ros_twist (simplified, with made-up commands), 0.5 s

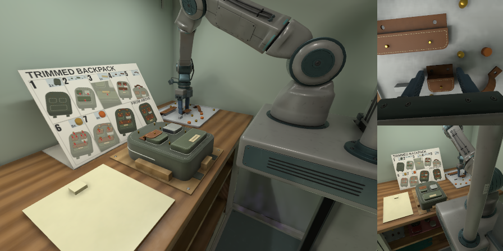R 576 -179 23, 0 0 -100, 6 -100 0, 64. Base. Camera 94 587 324, 46 -79 -40, -86 -51 3

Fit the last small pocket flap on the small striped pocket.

twist: {linear: {x: -0.001, y: 0.001, z: -0.008}, angular: {x: 0.00, y: 0.00, z: 0.00}}
gripper: {position: 0.042}
cmd_vel: {linear: {x: 0.000, y: 0.000}, angular: {z: 0.000}}
